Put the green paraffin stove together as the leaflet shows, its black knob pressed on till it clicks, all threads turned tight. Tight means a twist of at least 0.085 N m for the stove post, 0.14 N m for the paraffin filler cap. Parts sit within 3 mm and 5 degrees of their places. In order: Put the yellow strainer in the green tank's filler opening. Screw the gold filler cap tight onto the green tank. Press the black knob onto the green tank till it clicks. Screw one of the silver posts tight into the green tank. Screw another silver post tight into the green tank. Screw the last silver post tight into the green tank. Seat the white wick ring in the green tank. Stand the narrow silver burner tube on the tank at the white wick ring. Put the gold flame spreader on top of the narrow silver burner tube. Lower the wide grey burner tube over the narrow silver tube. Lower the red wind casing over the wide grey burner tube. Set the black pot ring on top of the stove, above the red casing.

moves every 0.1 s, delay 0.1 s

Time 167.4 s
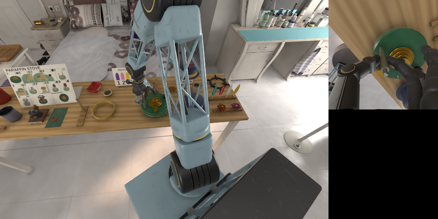C552 R462676415504600506558492581009t500483676i530594676m500515677r470595676e498516351

R501501501500552499500
R501501501500553499500
R501501501500553500500
R501501501500554500500
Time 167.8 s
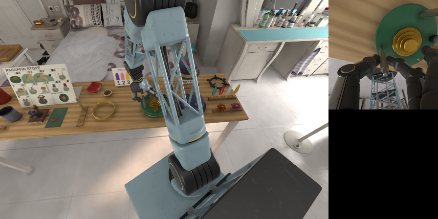C552 R462676415508600502598492519009t500483676i530594676m500515677r470595676e490517349

R501501501500555499500e483505499
R501502500500556499500
R502502500500555500500
R502501500499539500500
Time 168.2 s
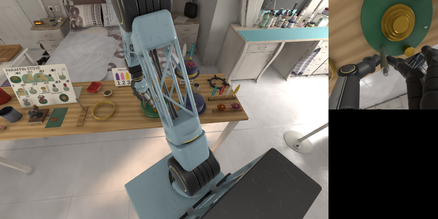C552 R461676415507600496582492443009t500483676i530594676m500515677r470595676e483519347

R502501499499517500500
hold
hold
R501501499t500513495m500481492
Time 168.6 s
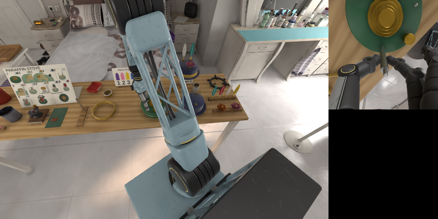C552 R461676415505600494565492424009t500483676i530594676m500515677r470595676e482519347

Rt500502499m500497499
R501500499t500499500m500501500
hold
R501500499t500499500
R501500499500496500500m500501500
R501500499500477500500t500497500m500504500
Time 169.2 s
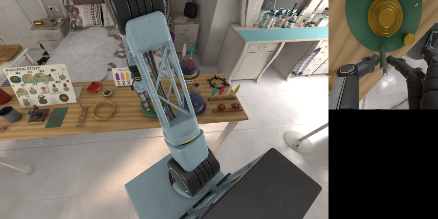C552 R462676415505600494566492425014t500480676i530594676m500517678r470595676e482519347

R500500500500456500500t500492499i500514493m500508500r500513493
R500500500500445499500t500490499i500520489r500518490e516496504
R499500500500443500500t500493499i500521488r500519489
R500499499500444500500t500497500i500517488r500516489
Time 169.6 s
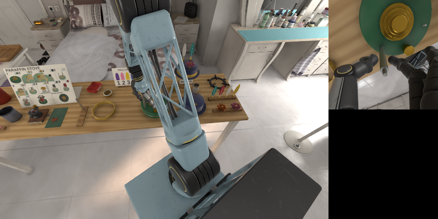C552 R462676415508600498597491477028t500473675i530609669m500524678r470608670e488518349

R500499499500445500500i500512491m500501500r500512490
R500500499501446500500t500501500r500509492
R500500500500448501500i500504496r500506495
R501500500500449500500e524497506
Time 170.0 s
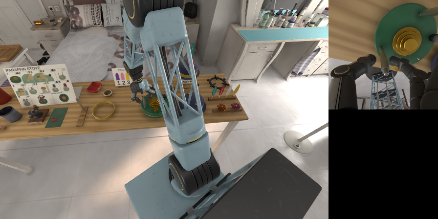C552 R462676415507600505584491554031t500471675i530624658m500525678r470622659e495516350

R501500500500450500500i500501499
R500500499500450500500i500505496
R500500499500451501500i500505496
R501500500500452501500
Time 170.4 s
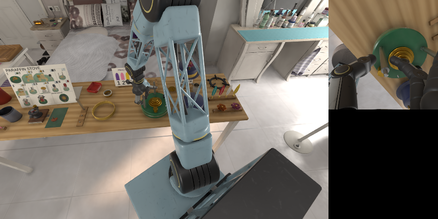C552 R462676415503600508526491596030t500472675i530623658m500525678r470625657e505516353

R501499501500453500500
R500500500500453500500e530505513
R500500500499453500500
R501500500499453500500
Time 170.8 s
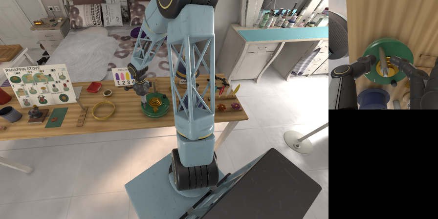C552 R462676415497600508459491591030t500472675i530623658m500525678r470625657e517517358

R501500501500452500500
R500501500500452501500
R500500501500453501500e535515518
R501500501500453500500
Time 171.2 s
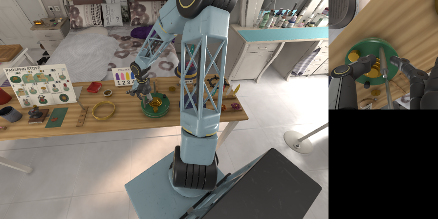C552 R462676415493600504410492543030t500472675i530623658m500525678r470625657e530522364

R500500500500452500500
R499500499499451500500
R500501500499450500500e531524522
R500501501500450500500
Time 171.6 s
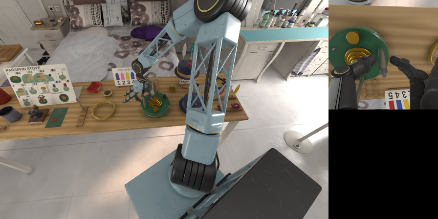C552 R462675415492600498404492475030t500472675i530623658m500525678r470625657e542530372

R500501500500451500500
R499500500500451500500e522525519
R499500501500451500500
R500500501500451500500
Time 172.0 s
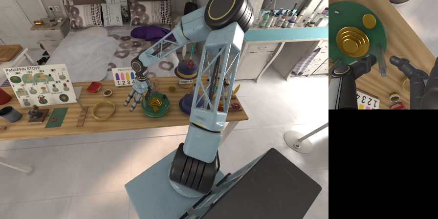C552 R462676415496600493444492417030t500472675i530623658m500525678r470625657e552541380

R499500499500450500500
R499500499500450500500e512524515
R500501500500451500500
R500501500500451500500
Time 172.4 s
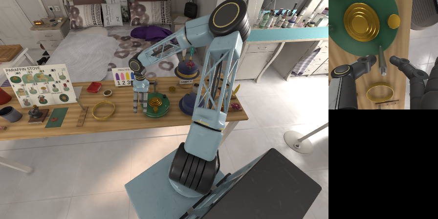C552 R462676415501600492513492401030t500472675i530623658m500525678r470625657e557550387

R499500499500450500500e507520512
R499500499500450500500
R500500500500462500500
R500500499501481500500
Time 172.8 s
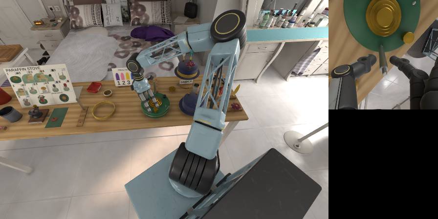C552 R462676415506600494574492434030t500472675i530623658m500525678r470625657e559557391

hold
R500500500500500500500
hold
hold
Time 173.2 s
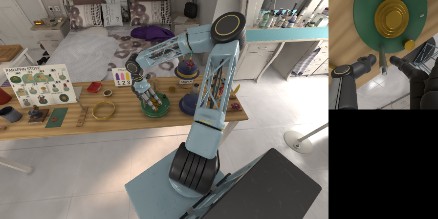C552 R462676415506600495580492441030t500472675i530623658m500525678r470625657e559558391

Rt500502500m500497500
R501500501t500504500m500495500
hold
Rt500504500m500495500
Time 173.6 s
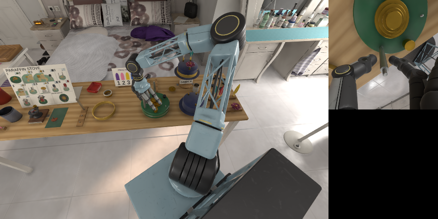C552 R462676415507600495580492441024t500474675i530623658m500522678r470625657e559558391

Rt500504500m500495500
Rm500495500
Rt500504500m500495500
Rt500504500m500495500
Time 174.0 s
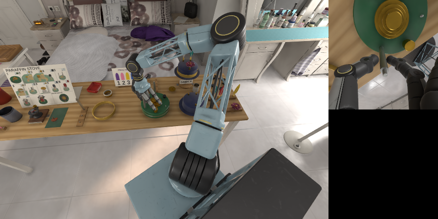C552 R462676415507600495580492441014t500479675i530623658m500516678r470625657e559558391

Rm500500499
R500500500500502500500i500501499m500495498
R500500500500510500500t500509497i500498501m500483493r500497503e499499499
R500500500500520500500t500516493i500495505m500472487r500493506
R500500500500533500500t500519491i500492507m500469484r500491508e496490495
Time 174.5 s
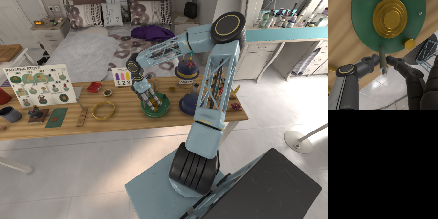C552 R462676415506600494571492430010t500481675i530619662m500514677r470622659e559556390

R500499500500543500500t500519491i500492506r500492507
R500499501500548500500i500492506m500470485r500492506
R500499500500549500500i500493505r500492505e492482489
R500499500500549500500i500494504r500494504
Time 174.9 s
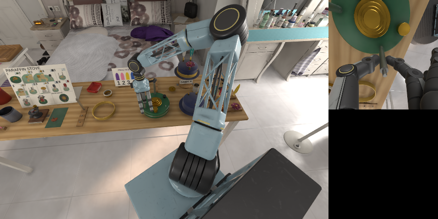C552 R462676415501600492513492401009t500481675i530611669m500514677r470611668e556549386

R501499500499549500500i500497502r500493504
R500499500499549500500i500497502r500492505
R501500500500549500500e487477484
R501500500500549500500r500494503
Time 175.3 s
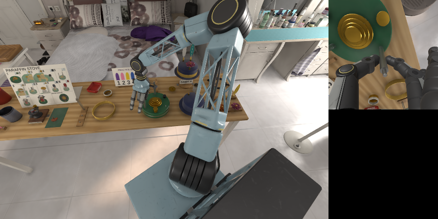C552 R462676415496600493445492417009t500481675i530607671m500514677r470603673e551540380

R501500499500549500500
R501500499500549500500
R500500499500549500500r500497501e477478482
R501500499500549500500
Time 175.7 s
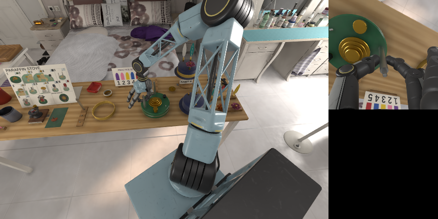C552 R462676415492600498404492473009t500481675i530606672m500514677r470599675e542530372

R501500499500548500500r500496501
R500500499500548500500
R500500499499547500500
R500500499499547500500e470486484
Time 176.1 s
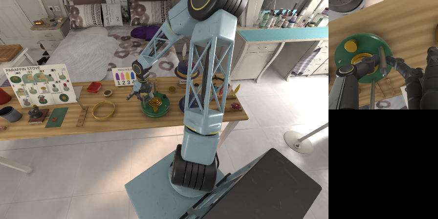C552 R462676415492600503406491533009t500481675i530606672m500514677r470595676e533523366

R500500499500547499500
R500500499500547499500
R500500499500547500500e470492486
R500500499500547500500
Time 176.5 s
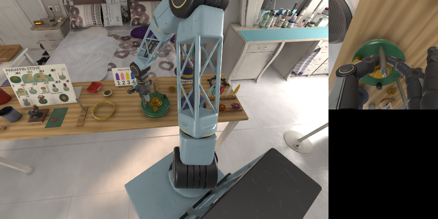C552 R462676415496600507456492589009t500481675i530606672m500514677r470595676e517517358

R499500499500547500500
R499500499500547499500
R499500499500548499500e474499492
R499501499500549500500
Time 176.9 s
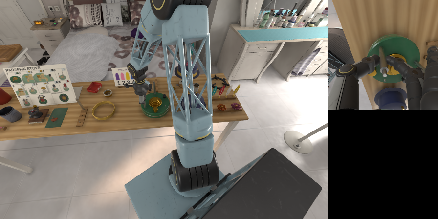C552 R462676415502600508523492597009t500481675i530606672m500514677r470595676e505516353

R499501500500549500500
R499501500499549500500
R499501500499550500500
R499501500500550500500
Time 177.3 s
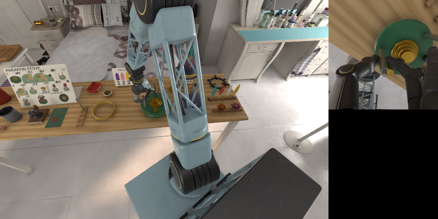C552 R462676415506600505575492565009t500481675i530606672m500514677r470595676e498516351

R499501500500551499500
R499501500500552499500e482505498
R500501501500550500500
R500501501500546500500
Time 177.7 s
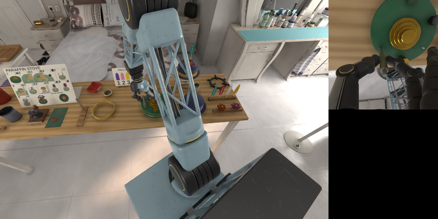C552 R462676415508600500599492488009t500481675i530606672m500514677r470595676e488518349

R500501501499542500500
R500501501499538500500
R501501501500534500500
R501501501500530500500
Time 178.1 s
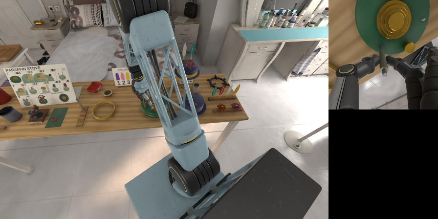C552 R462676415506600495578492437009t500481675i530606672m500513677r470595676e483519348

R502501500500520500500t500517493m500474487r500499501
Rt500519492m500471485
hold
R502501500500500500500
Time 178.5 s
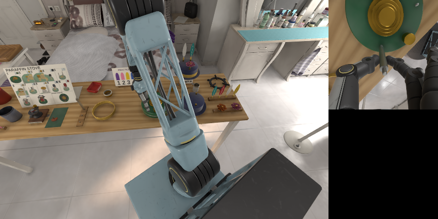C552 R462676415505600494565492424008t500482675i530606672m500513677r470594677e482520347

Rt500516493m500475488
R502500500t500507498m500489496
R502499500t500499500m500500501
Rm500501500
hold
R501500500t500500499m500501499
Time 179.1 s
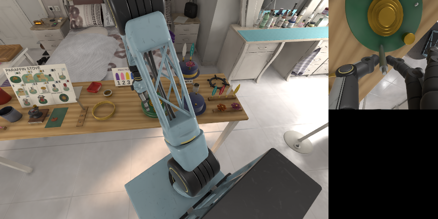C552 R462676415505600494565492424013t500479675i530606672m500515678r470594677e482519347

Rt500499499m500502499
Rt500494500i500504497m500508500r500508496
Rt500490500i500510493m500510500r500517491
Rt500490501i500514489r500517491
R500499500t500497501i500513489m500503501r500516490
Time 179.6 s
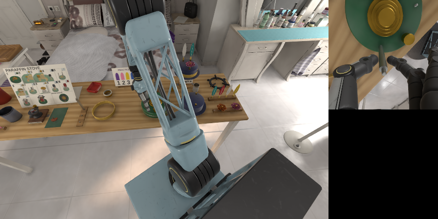C552 R462676415505600494565492424027t500473675i530612668m500523678r470604672e482519347

R500493500t500497501i500509492m500504501r500515489
R500485500t500496500i500507495m500506500r500513490
R500469500t500496500e512487485
R500454500500499500500t500498500e517482477
